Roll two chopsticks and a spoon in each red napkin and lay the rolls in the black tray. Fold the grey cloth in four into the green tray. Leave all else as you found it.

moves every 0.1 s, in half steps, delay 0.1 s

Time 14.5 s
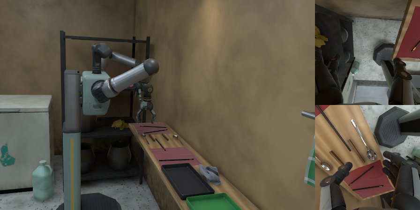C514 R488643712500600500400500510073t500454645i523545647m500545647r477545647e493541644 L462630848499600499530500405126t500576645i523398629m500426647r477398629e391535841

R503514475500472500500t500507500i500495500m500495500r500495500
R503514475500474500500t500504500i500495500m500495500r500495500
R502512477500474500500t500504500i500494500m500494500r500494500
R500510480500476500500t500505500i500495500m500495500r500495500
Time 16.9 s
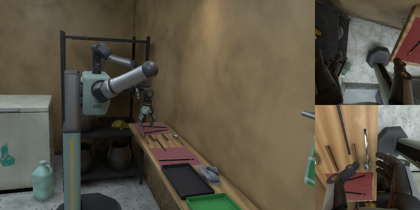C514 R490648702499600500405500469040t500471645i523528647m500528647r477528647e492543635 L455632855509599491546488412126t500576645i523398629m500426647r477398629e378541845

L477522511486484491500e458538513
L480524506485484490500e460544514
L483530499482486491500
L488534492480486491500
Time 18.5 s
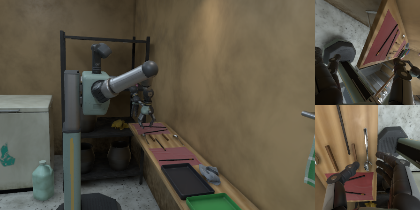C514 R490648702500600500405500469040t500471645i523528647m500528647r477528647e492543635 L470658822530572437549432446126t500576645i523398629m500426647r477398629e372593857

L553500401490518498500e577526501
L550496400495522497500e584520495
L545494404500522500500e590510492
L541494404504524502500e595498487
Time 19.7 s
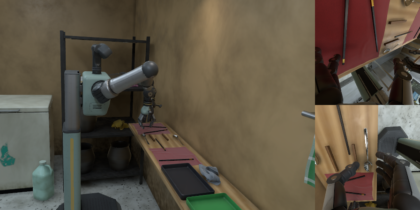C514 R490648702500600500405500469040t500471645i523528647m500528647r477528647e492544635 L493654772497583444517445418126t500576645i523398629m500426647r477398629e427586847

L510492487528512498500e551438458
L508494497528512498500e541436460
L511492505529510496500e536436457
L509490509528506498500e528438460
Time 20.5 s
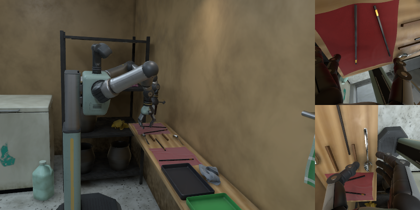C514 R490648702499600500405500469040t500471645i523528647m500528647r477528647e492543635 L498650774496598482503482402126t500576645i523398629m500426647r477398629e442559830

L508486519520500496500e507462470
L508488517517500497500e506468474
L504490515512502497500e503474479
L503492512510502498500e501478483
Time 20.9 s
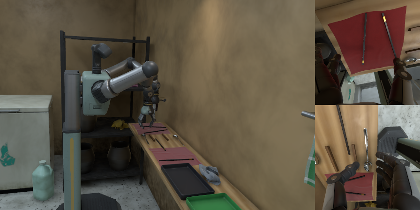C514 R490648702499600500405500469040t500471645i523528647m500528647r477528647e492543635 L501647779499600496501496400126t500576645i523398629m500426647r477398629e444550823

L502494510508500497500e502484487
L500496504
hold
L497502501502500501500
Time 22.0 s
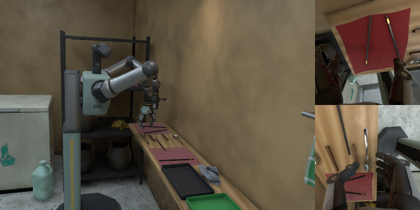C514 R490648702499600500405500469040t500471645i523528647m500528647r477528647e492543635 L501646781500600500501500400126t500576645i523398629m500426647r477398629e444547821

hold
L497504501t500499500m500501500
L497506501t500496500m500504500
L498508499t500495500m500505500
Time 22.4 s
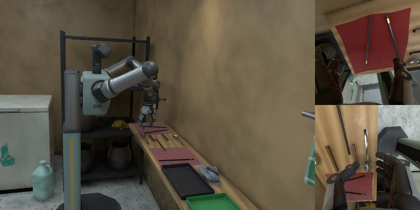C514 R490648702499600500405500469040t500471645i523528647m500528647r477528647e492543635 L501646781500600500501500400126t500575645i523398629m500427647r477398629e444548822

L498510499t500496500m500505500
L498510499t500496500m500504500
L498510499t500496500m500504500
L498510499m500504500
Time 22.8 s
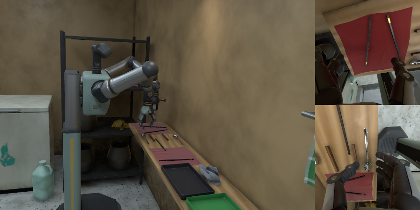C514 R490648702499600500405500469040t500471645i523528647m500528647r477528647e492543635 L501648781500600500501500400118t500569645i523398629m500433647r477398629e445549822

L498512499t500497500m500504500
L498512499t500497500m500504500
L498512499t500496500m500504500
L498512499m500504500
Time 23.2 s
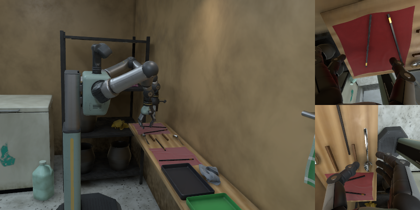C514 R490648702499600500405500469040t500471645i523528647m500528647r477528647e492543635 L501650781500600500501500400109t500565646i523398629m500439647r477398629e445550822

L498514499t500496500m500504500
L497514501t500494500m500504500
L497514501t500491500m500504500
L498514499t500491499m500504500
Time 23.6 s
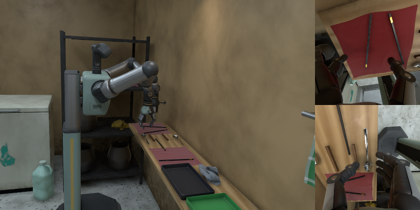C514 R490648702499600500405500469040t500471645i523528647m500528647r477528647e492543635 L501653781500600500501500400099t500560646i523398629m500443647r477398629e446551822

L498514499t500492499m500504500
L498514499t500494500m500504500
L498516499t500494500m500504500
L497516501t500495500m500504500
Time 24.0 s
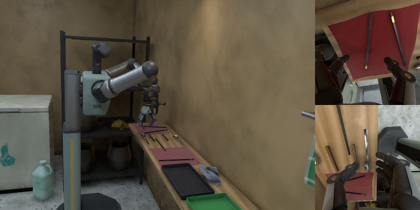C514 R490648702499600500405500469040t500471645i523528647m500528647r477528647e492543635 L501657781500600500501500400084t500550645i523398629m500449647r477398629e447554822

L499514502t500494498m500506500
L498514499t500495497
L498516499t500499500m500505499
L498516499t500498497m500505497
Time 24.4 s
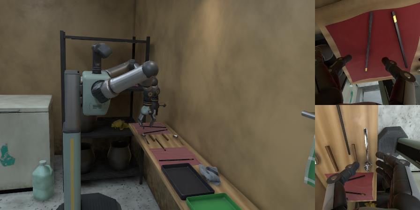C514 R490648702499600500405500469040t500471645i523528647m500528647r477528647e492543635 L501660781500600500501500400073t500545643i523398629m500454647r477398629e448555822

L497514501t500498498m500505495
L497514501t500495494m500505494
L498514499t500494492m500505493
L498514499m500504493
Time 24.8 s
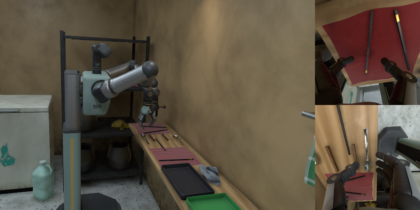C514 R490648702500600500405500469040t500471645i523528647m500528647r477528647e492543635 L501663781500600500501500400060t500540639i523398629m500462640r477398629e449557822

L498514499t500496493m500504493
L500512500t500494493m500504494
L500512500t500493495m500505496
L498512499t500494497m500505498
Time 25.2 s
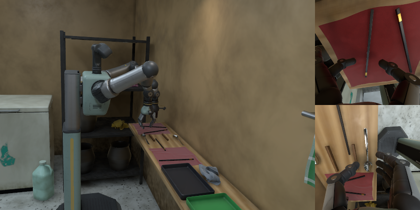C514 R490648702499600500405500469040t500471645i523528647m500528647r477528647e492543635 L501665781500600500501500400049t500533631i523398629m500467632r477398629e449558822

L498512499t500494499m500504499
L497512501t500495500m500504499
L497512501498500499500t500495501m500506500
L498510499t500495501m500505500
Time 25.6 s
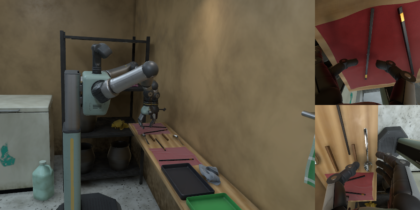C514 R490648702499600500405500469040t500471645i523528647m500528647r477528647e492543635 L501668781500600500501500400037t500527628i523398629m500472631r477398629e450560822

L498508499t500497501m500505500
L498508499t500498500m500505500
L498508499t500498500m500505500
Lt500498500m500504500
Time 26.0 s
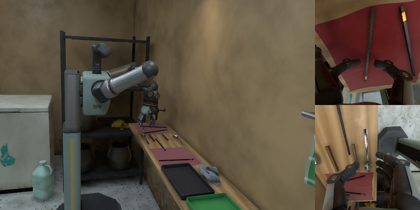C514 R490648702499600500405500469040t500471645i523528647m500528647r477528647e492543635 L501669781500600499501499400027t500523629i523398629m500479631r477398629e450561822

Lt500497500
Lt500500499i500500501m500503499r500500501
Lt500495497i500503503m500510495r500503503
Lt500498500i500500501m500501500r500500501
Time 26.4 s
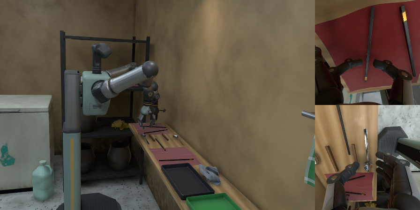C514 R490648702499600500405500469040t500471645i523528647m500528647r477528647e492543635 L501670781500600499501499400019t500521628i523398630m500484629r477398630e450561822

L497506501t500497499i500501501m500503499r500501501
L497510501t500500501i500499499m500495502r500499499
L498514499
L498514499i500497497r500497497
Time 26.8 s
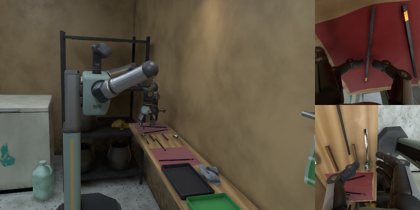C514 R490648702499600500405500469040t500471645i523528647m500528647r477528647e492543635 L501671781500600499501499400018t500519629i523400631m500484630r477400631e451562822

L498516499
L498516499
L498516499
L498516499
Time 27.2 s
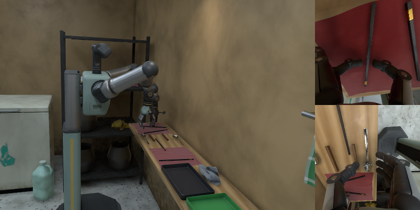C514 R490648702499600500405500469040t500471645i523528647m500528647r477528647e492543635 L501674781500600499501499400020t500519629i523399631m500482630r477399631e451564822

L498514499
L498512499
hold
hold
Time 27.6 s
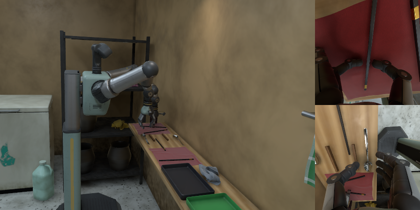C514 R490648702499600500405500469040t500471645i523528647m500528647r477528647e492543635 L501677781500600500501500400020t500519629i523399631m500482630r477399631e452566822

Li500496497r500496497
Li500497497r500496496
Li500499499r500498498
L499504502
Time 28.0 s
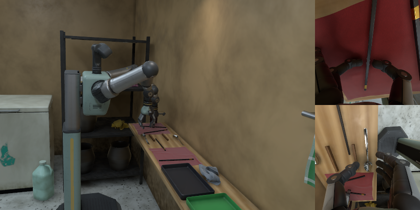C514 R490648702499600500405500469040t500471645i523528647m500528647r477528647e492543635 L501677781500600500501500400020t500519629i523397629m500482630r477397628e452566822

Lr500501501
L498504499
Lm500500501
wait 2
Lt500497500m500503500
Lt500495500m500504500
Lm500504500
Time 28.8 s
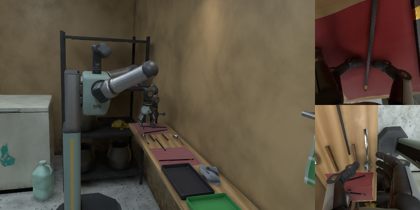C514 R490648702500600500405500469040t500471645i523528647m500528647r477528647e492543635 L501677781500600500501500400019t500519629i523397629m500483630r477397629e452566822

Lm500504501
Lt500497501m500504501
Lt500497500m500504500
Lt500496500m500505500
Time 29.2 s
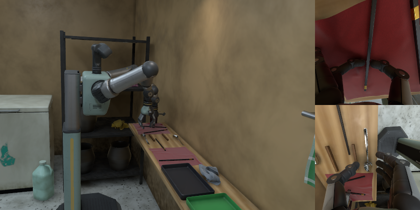C514 R490648702499600500405500469040t500471645i523528647m500528647r477528647e492543635 L501677781500600500501500400010t500515629i523397629m500488630r477397629e452566822

Lt500496500m500505500
Lt500496500
Lt500499499i500501501m500503499r500501501
Lt500497498i500505504m500506497r500506505
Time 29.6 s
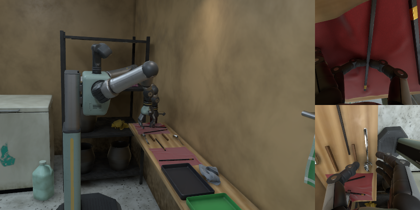C514 R490648702500600500405500469040t500471645i523528647m500528647r477528647e492543635 L501677781500600500501500400004t500512629i523397629m500491631r477397629e452566822

Li500506505
Li500506505r500506505
Li500506505r500506505
hold
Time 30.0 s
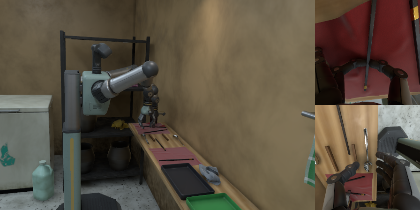C514 R490648702499600500405500469040t500471645i523528647m500528647r477528647e492543635 L501677781500600500501500400003t500512629i523399631m500492630r477400632e452566822

Li500506505r500506505
hold
L498502499
L498496499i500506505r500507505
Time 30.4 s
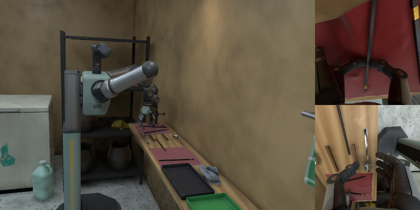C514 R490648702500600500405500469040t500471645i523528647m500528647r477528647e492543635 L501677781500600501501501400003t500512629i523400632m500492630r477402633e453566821

L498492499i500506505
L498488499i500506505e496486500
L498486499r500506504
L498484499r500506504
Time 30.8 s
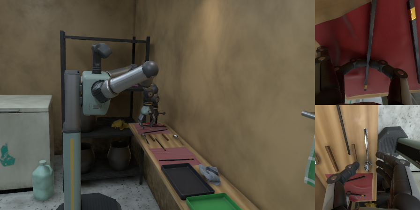C514 R490648702499600500405499469040t500471645i523528647m500528647r477528647e492543635 L501675781500600500501500400003t500512629i523406637m500492630r477408637e452564822

L498486499
L498488499
L498492499
L498496499
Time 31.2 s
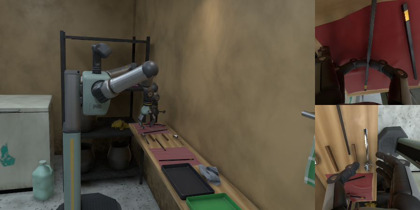C514 R490648702499600500405500469040t500471645i523528647m500528647r477528647e492543635 L501672781500600500501500400003t500512629i523408638m500492630r477413641e451562822

hold
hold
L494498499500492500500
L490494498500482500500
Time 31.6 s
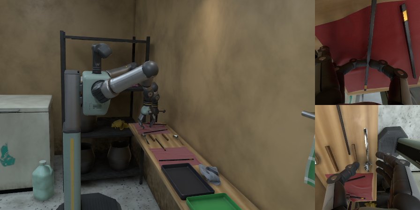C514 R490648702499600500405500469040t500471645i523528647m500528647r477528647e492543635 L501671781500600499501499400003t500512629i523408638m500492630r477413641e451562822

L489492495500476500500
L489490495500472500500
L487490494500470500500
L486490493500470500500
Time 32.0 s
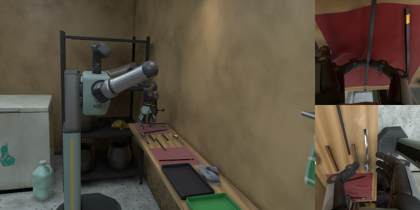C514 R490648702499600500405500469040t500471645i523528647m500528647r477528647e492543635 L499669780500600499518499402003t500512629i523408638m500492630r477413641e450561823

L486492493500468500500
L486494493500468500500
L487498494500470500500
L489500495500470500500
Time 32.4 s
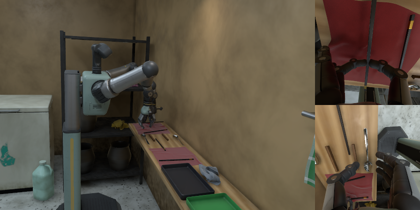C514 R490648702499600500405500469040t500471645i523528647m500528647r477528647e492543635 L496667778500600500544500410003t500512629i523408638m500492630r477413641e448562825

L487500494500470500500
L487500494499470502500
L487502494501468503500
L487502494502468501500
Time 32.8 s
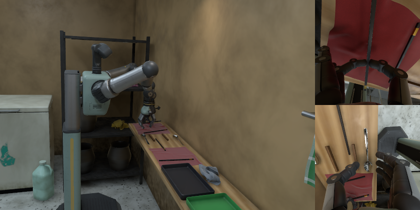C514 R490648702499600500405500469040t500471645i523528647m500528647r477528647e492543635 L494667777500600500564500423003t500512629i523408638m500492630r477413641e448564826

L487502494500468500500
L487504494499466502500
L489504495499466502500e500502500
L489502495499466502500
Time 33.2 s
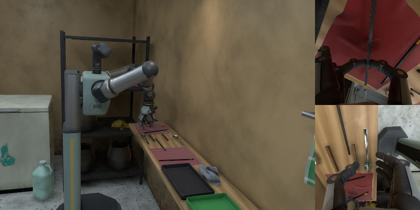C514 R490648702499600500405500469040t500471645i523528647m500528647r477528647e492543635 L491667776499600500581501442003t500512629i523408638m500492630r477413641e448565827

L487500494499466502500
L487502494499468502500
L489504495501468503500
L489504495501468503500
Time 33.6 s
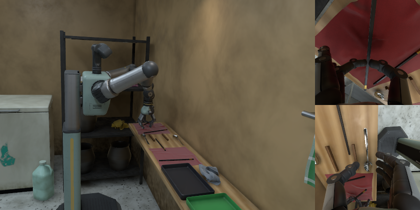C514 R490648702499600500405500469040t500471645i523528647m500528647r477528647e492543635 L489668775498600499593502464003t500512629i523408638m500492630r477413641e448566827

L490504493501470503500
L489504495499470502500
L489504495499472502500
L491504496501474503500
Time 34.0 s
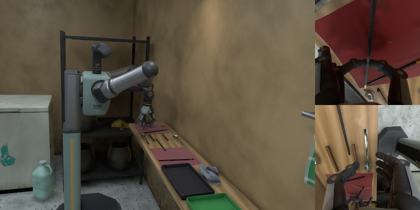C514 R490648702499600500405500469040t500471645i523528647m500528647r477528647e492543635 L488668774496600499599503484003t500512629i523408638m500492630r477413641e448568828

L491504496501476503500
L491504496501476503500
L493504497501478503500
L493504497499482502500e501498498
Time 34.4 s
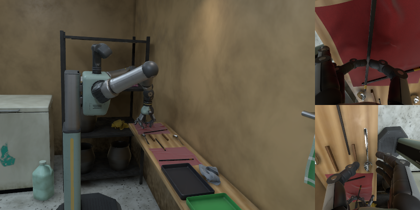C514 R490648702499600500405500469040t500471645i523528647m500528647r477528647e492543635 L486669773495600499600505504003t500512629i523408638m500492630r477413641e448569828

L493504497499486502500e503494495
L495504497502486501500e503490495
L495506497502488501500e503488495
L495510497499490502500
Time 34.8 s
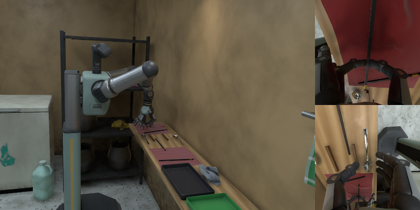C514 R490648702499600500405500469040t500471645i523528647m500528647r477528647e492543635 L485670772493600499598507518003t500512629i523408638m500492630r477413641e449568827

L496512498499490502500e502496496
L496514500500492500500e502500496
L496514498500492500500
L496516498500492500500
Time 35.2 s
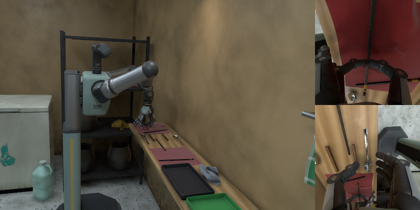C514 R490648702499600500405499469040t500471645i523528647m500528647r477528647e492543635 L484672772493600498597508524003t500512629i523408638m500492630r477413641e449568826

L496516498500494500500
L496516498499494502500
L498514499
L498510499502496501500
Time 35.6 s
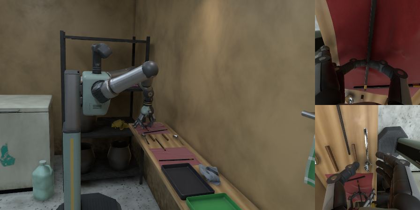C514 R490648702500600500405500469040t500471645i523528647m500528647r477528647e492543635 L484675772492600497595508529003t500512629i523408638m500492630r477413641e450570826

hold
hold
hold
L496504503
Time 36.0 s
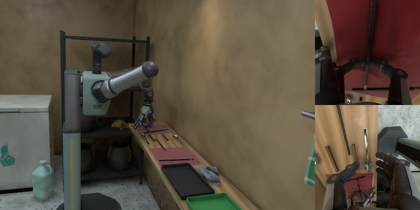C514 R490648702499600500405500469040t500471645i523528647m500528647r477528647e492543635 L484676772492600498595509531003t500512629i523408638m500492630r477413641e450571826

hold
hold
L497502501
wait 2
Lt500498499m500504498
Lt500499500m500501500
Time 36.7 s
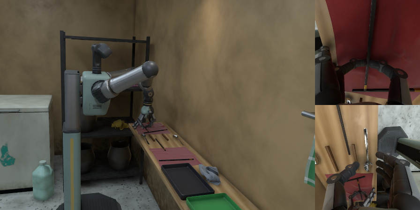C514 R490648702499600500405500469040t500471645i523528647m500528647r477528647e492543635 L483677772491600498595509531003t500512629i523408638m500492630r477413641e450571826

Lt500501500m500499500
hold
Lt500501499m500499499
Lt500501500
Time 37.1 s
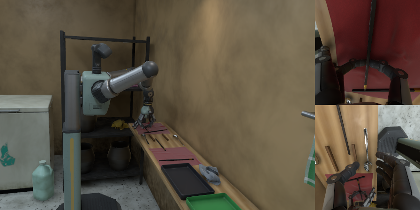C514 R490648702499600500405500469040t500471645i523528647m500528647r477528647e492543635 L483677772491600498595509531006t500513629i523408638m500490631r477413641e450571826

Lt500504500m500497500
Lt500507500i500496497m500493500r500496497
Lt500506500i500493494m500493500r500494496
Li500493494m500495500r500487490
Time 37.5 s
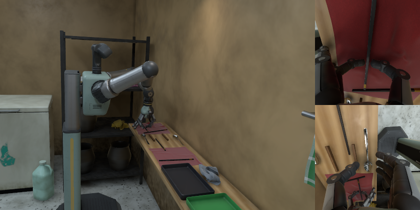C514 R490648702499600500405500469040t500471645i523528647m500528647r477528647e492543635 L483677772491600498595509531016t500518629i523406636m500485630r477410639e450571826

Li500493494r500488491
Li500495496r500491493
Li500496497
hold
hold
